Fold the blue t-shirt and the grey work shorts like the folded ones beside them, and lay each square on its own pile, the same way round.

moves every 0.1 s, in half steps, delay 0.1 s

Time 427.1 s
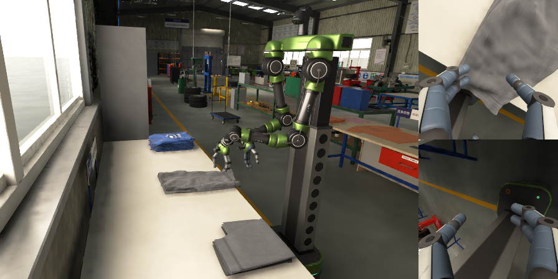C516 R575662677524580445463560571080t500451646i512548647m488548647e634598736 L522656641487599494427495568064t500541646i512460647m488460647e630603626

R481510495482516497500 L545504489519496523500
R479508497482518497500 L545504489519496523500
R476508496482518497500 L545506489519496523500
R476508496482520497500 L545506489519494523500
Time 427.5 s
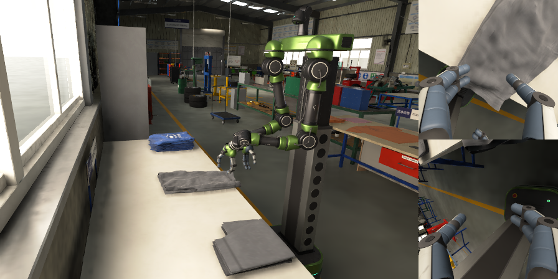C516 R572663676521575437470566568080t500451646i512548647m488548647e633598734 L528656640476597502427480565064t500541646i512460647m488460647e640603625

R475508498482520497500 L548506489520494525500
R475508498482520497500 L548506489520494525500
R473508499482522497500 L549508491520494525500
R473508499483522498500 L549510491520494525500
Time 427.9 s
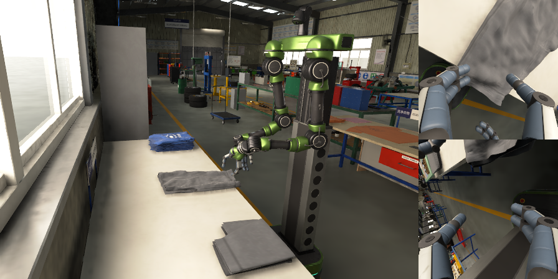C516 R567665675515566426479575563080t500451646i512548647m488548647e630599731 L536657638462592513429462559064t500541646i512460647m488460647e656602627

R473508502483524498500 L550512492520494525500
R471508503485524497500 L550514492519494523500
R471508503485524497500 L552514494519494523500
R471510503486524499500 L549516493519494523500
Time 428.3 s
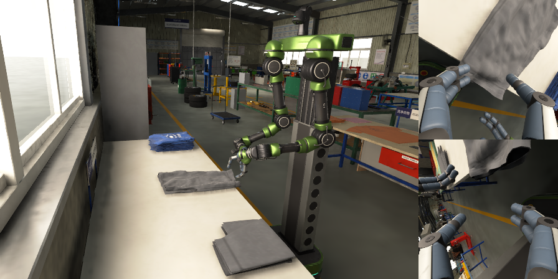C516 R562666675506559419488581558080t500451646i512548647m488548647e629600729 L543659637450584522433447552064t500541646i512460647m488460647e666599630

R471510506486524499500 L547516495519494523500
R472510507486526499500 L545518494519494523500
R471508509486526499500 L542518494519494523500
R474508509487526500500 L539520494519494523500
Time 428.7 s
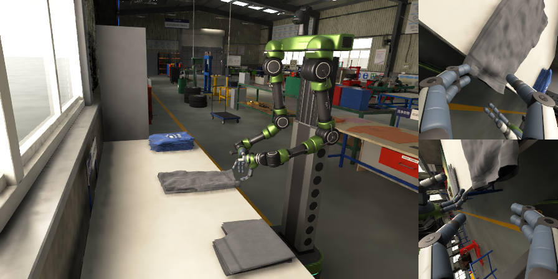C516 R557667676495552415497585552080t500451646i512548647m488548647e627600728 L551662636440574528439434544064t500541646i512460647m488460647e671597635

R474510509489524499500 L535520495519494523500
R475510510489524499500 L531520493518496522500
R473510512490524498500 L526520494517496520500
R476510512490524498500 L521520493517496520500
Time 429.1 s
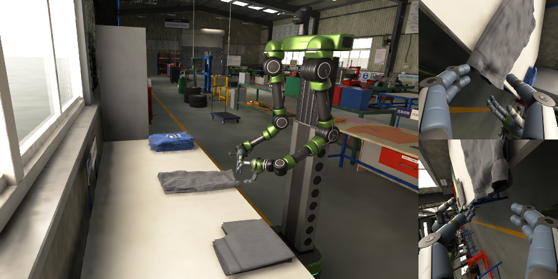C516 R553669677484546413504588546080t500451646i512548647m488548647e626600727 L556665635430563534447423535064t500541646i512460647m488460647e670597639

R477510513492524499500 L519524495515496519500
R479510515492524499500 L516526494515496519500
R480510517492524499500 L515528496516496516500
R480510517493522498500 L512528495516496516500
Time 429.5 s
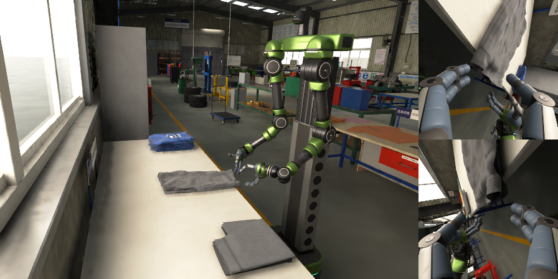C516 R549670679473542414510591541080t500451646i512548647m488548647e625601727 L559668635423552537455415527064t500541646i512460647m488460647e666598640

R481512515494522499500 L510528497514496514500
R483512514494520499500 L509528495511496514500
R486510514496520498500 L507526496510496512500
R486508514496518498500 L505524496509498511500
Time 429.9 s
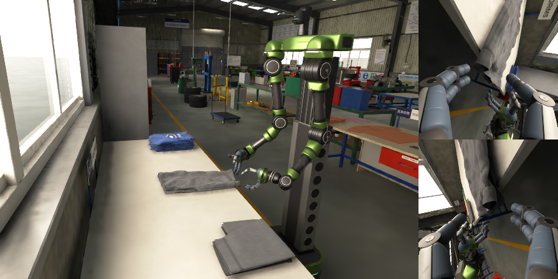C516 R546672682463539416515592536080t500451646i512548647m488548647e624601727 L560673634419543539462410519064t500541646i512460647m488460647e660600638

R492506512 L503516497506498508500
hold
hold
hold
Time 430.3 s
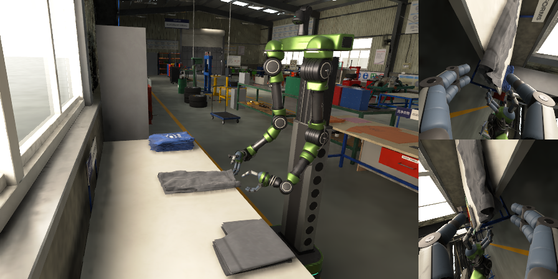C516 R544673683458539418518592534080t500451646i512548647m488548647e624601726 L560675633416538539465408516064t500541646i512460647m488460647e656601636

hold
R500504497t500495500i500505500m500505500 L500504503t500501500i500499500m500499500
R499510493 L497508503
R497518490 L494512505
R497522487 L489516506
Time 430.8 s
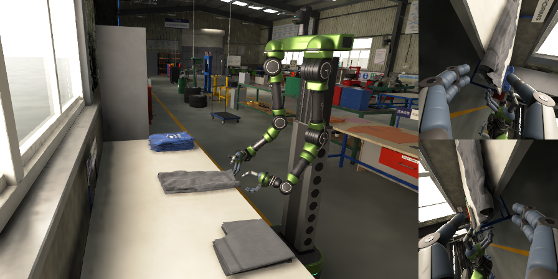C516 R544674683458539418519592534088t500447646i512552647m488552647e623601727 L560676634416538539465408516065t500542646i512460647m488460647e655601635

R497522484 L486516509
R496520480 L484516508
R494516477 L480512511
R493512472 L479510512
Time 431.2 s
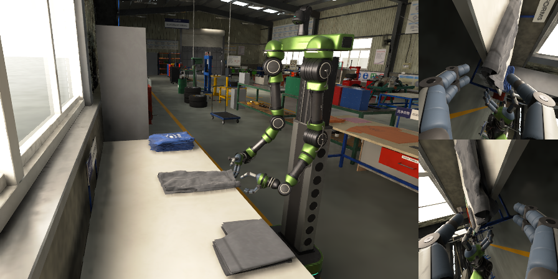C516 R543677680458538418518592534089t500446646i512552647m488553647e619602729 L558678635416538539465408516065t500542646i512460647m488459647e652602632

R492508468 L477506513
R490506466 L475506513
R492504465 L476504515
R489502465 L475502513
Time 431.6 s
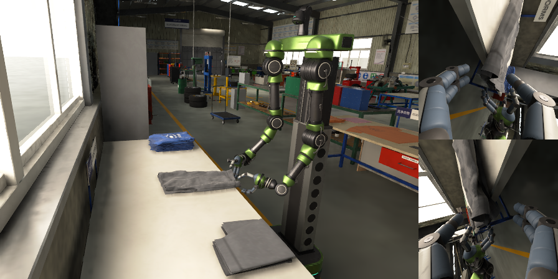C516 R542679676458539418518592534089t500446646i512552647m488553647e617602731 L555680637416538539465408516065t500542646i512460647m488459647e650602630

R489502465 L475502513
R490502466 L477502513
R494500471 L480500511
R495498475 L484500508
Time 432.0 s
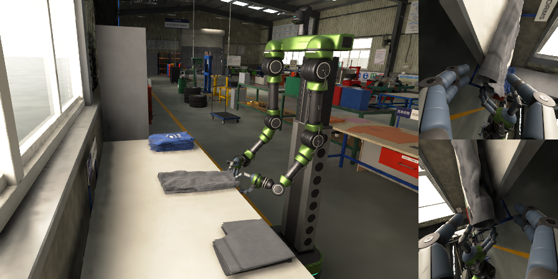C516 R540679670458539418519592534089t500446646i512552647m488553647e613603732 L550680639416538539465408516065t500542646i512460647m488459647e647603628

R497498484
hold
hold
hold
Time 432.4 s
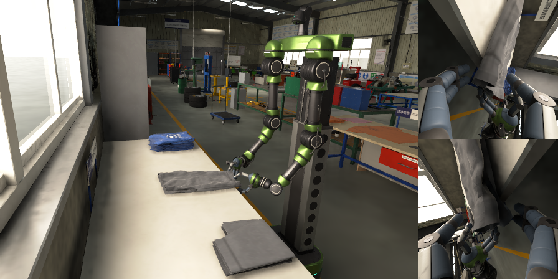C516 R539679667458539418519592534089t500446646i512552647m488553647e613603732 L548680640416538539465408516065t500542646i512460647m488459647e646603627

hold
hold
hold
R501500502
L502498499
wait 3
R496498498 L498500501
R493498495t500505500i500496500m500496500 L494500499t500499500i500501500m500501500
R491498492t500503500i500497500m500498500 L492500499
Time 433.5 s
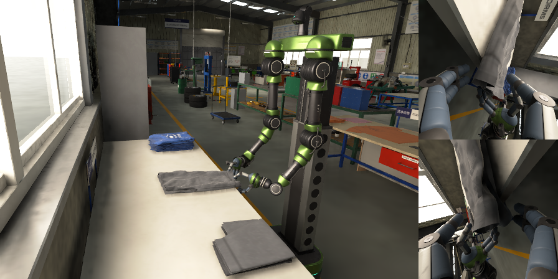C516 R539679667458539418518592534089t500446646i512552647m488552647e612603732 L548680640416538539465408516065t500542646i512460647m488459647e646603627

R491500492t500510500i500492500m500493500 L492498499
Rt500522498i500483499m500483499 L494498499
Rt500499500i500501500m500500499
Rm500505500
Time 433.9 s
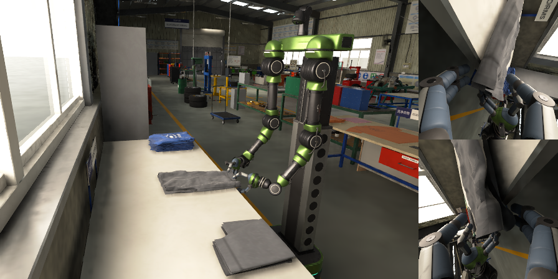C516 R537679666458539418519592534062t500462645i512541646m488541647e611603732 L547680639416538539465408516064t500541646i512460647m488460647e645603627

Rt500494500i500502500m500502500
Rt500498500i500501500m500501500 Lt500495499i500504499m500504499
R501498502t500503500i500497500m500496500 Lt500497500i500503500m500503500
Rt500504500i500497500m500497500 L503498500t500494499i500505500m500505500
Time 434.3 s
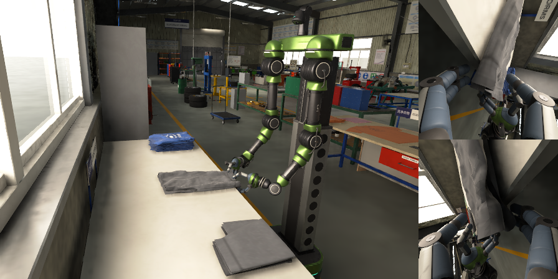C516 R537679666458539418519592534075t500454646i512546647m488546647e611603732 L547680639416538539465408516060t500539645i512462646m488462646e645603627

R503500503t500514498i500489499m500489499 Lt500483496i500513498m500513498
Rt500504500i500497500m500497500 Lt500495500i500504500m500504500
Rt500497500i500501500m500501500 Lt500504501i500498500m500498500
R503498500 Li500494501m500494501
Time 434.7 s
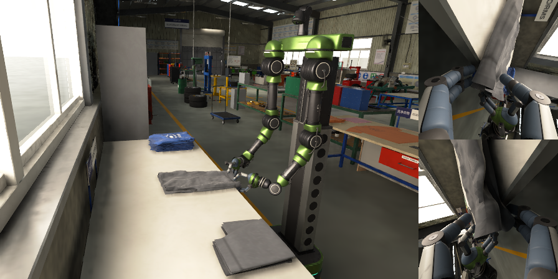C516 R537679666458539418519592534061t500462645i512539646m488539646e611603732 L547680639416538539465408516042t500529644i512470646m488470646e645603627

Rt500499500i500499500m500499500 Lt500503501i500499501m500499501
Rt500502500
hold
L503498500
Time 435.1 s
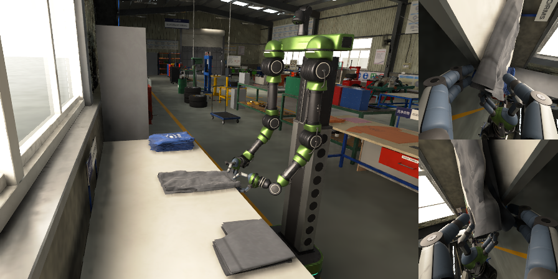C516 R538679666458539418518592534065t500459645i512540647m488540646e611603732 L547680639416538539465408516050t500534646i512467647m488467647e645603627

Rt500504500i500496500m500496500
R503500503t500504500 Lt500494499i500505499m500505499
Rt500515498i500488499m500488499 Lt500498500i500502500m500502500
Rt500505500i500496500m500496500 Lt500492499i500506499m500506499
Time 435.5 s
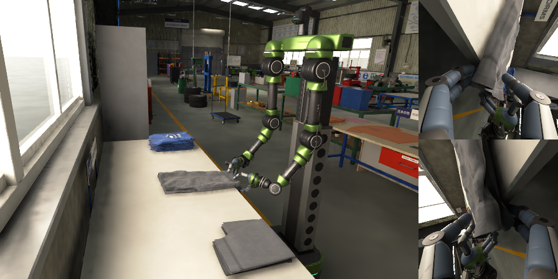C516 R538679666458539418519592534053t500465645i512535646m488535646e611603732 L547680639416538539465408516044t500531645i512470647m488470646e645603627

Rt500498500i500501500m500501500 Lt500501500i500499500m500499500
Rt500497501i500500501m500500501 L501498502t500500501i500501500m500501500
R503498500i500499500m500499500 Lt500501500m500501500
Rt500504500i500496500m500496500 Lt500497500i500504500m500504500
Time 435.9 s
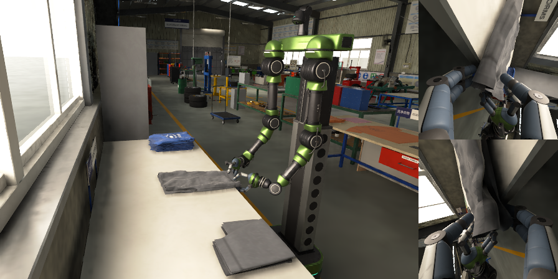C516 R538679666458539418519592534050t500466645i512533647m488533647e611603732 L547680639416538539465408516042t500530646i512471646m488471646e646603627

L504498502t500492498i500506499m500505499
R504500502t500514497i500489498m500489498 Lt500497500i500503500m500502500
Rt500505499i500496499m500496499 Lt500491498i500507499m500507499
Rt500514497i500489498m500489498 Lt500502501i500499501m500500501
